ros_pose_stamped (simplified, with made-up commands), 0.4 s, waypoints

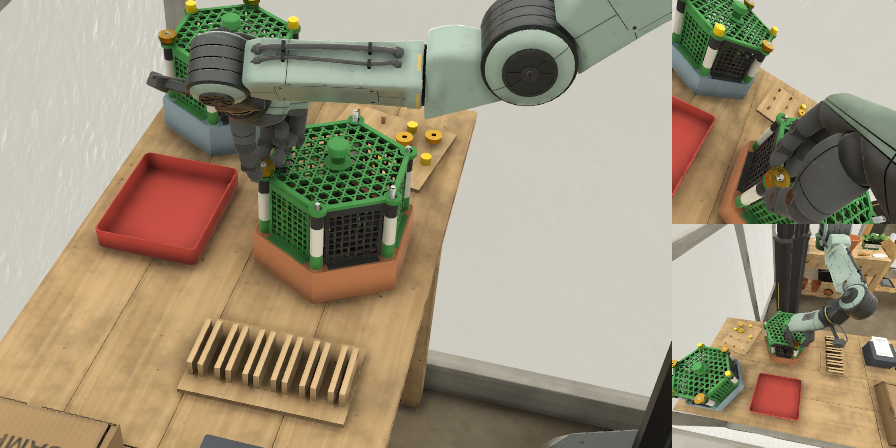R 460 -497 187, -1 -1 -100, -88 -47 1, 22, tips 20 34 149, 31 75 150, 8 76 150, -13 51 68. Camera 1018 432 1038, -44 -60 -67, -82 57 3
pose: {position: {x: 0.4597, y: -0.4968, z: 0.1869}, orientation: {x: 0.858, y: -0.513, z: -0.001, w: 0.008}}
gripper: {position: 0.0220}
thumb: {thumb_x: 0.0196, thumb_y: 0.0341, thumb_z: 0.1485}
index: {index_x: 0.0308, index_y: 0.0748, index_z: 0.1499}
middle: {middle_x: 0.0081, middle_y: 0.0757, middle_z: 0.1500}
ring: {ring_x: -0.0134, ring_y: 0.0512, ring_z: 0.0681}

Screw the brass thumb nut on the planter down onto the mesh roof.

pose: {position: {x: 0.4598, y: -0.4966, z: 0.1856}, orientation: {x: 0.859, y: -0.513, z: -0.002, w: 0.007}}
gripper: {position: 0.0245}
thumb: {thumb_x: 0.0198, thumb_y: 0.0333, thumb_z: 0.1483}
index: {index_x: 0.0311, index_y: 0.0755, index_z: 0.1498}
middle: {middle_x: 0.0082, middle_y: 0.0766, middle_z: 0.1499}
ring: {ring_x: -0.0139, ring_y: 0.0511, ring_z: 0.0679}
